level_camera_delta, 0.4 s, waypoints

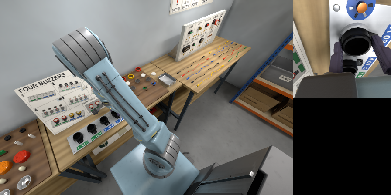R -223 630 413, 0 100 0, 86 0 -51, 47. Base. Camera 1466, 0 77 64, 100 0 0

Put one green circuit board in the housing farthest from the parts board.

R499499501500500500514 B500500500
